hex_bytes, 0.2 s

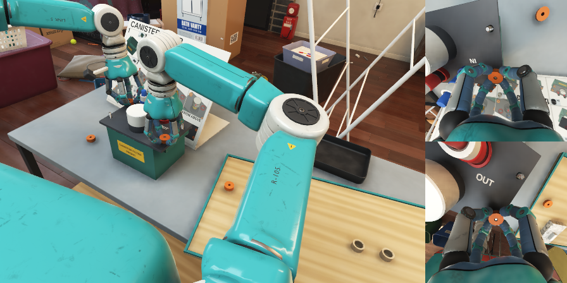R -89 429 530, -1 100 0, 64 1 -76, 21, tips 0 -17 123, 17 0 122, 0 17 122, -17 0 123. L -211 429 687, 14 99 -9, -98 13 -13, 20, tips 0 16 122, 17 0 123, 0 -17 123, -16 0 122. Base. Camera 566, 4 63 77, 100 -6 0

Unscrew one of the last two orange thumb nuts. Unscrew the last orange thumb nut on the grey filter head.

7FF7F8800801801A78D148007C98138418068138008428147B180681A8028017F8801806A6DD3780084181485B80082080079582E7B180081A800800800
